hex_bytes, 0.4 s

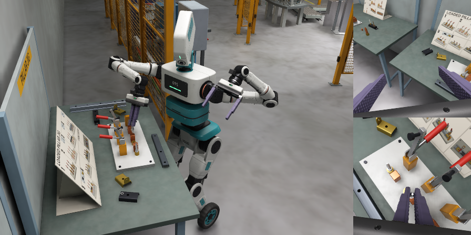R -252 977 1663, -22 90 -37, -87 -1 49, 11. L 203 781 1463, -54 60 -59, -81 -19 56, 128. Base. Camera 1130, 0 49 87, 100 -1 0

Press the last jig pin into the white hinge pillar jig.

799759A0A81F7FD7DDFFF800800800800800800000800800800
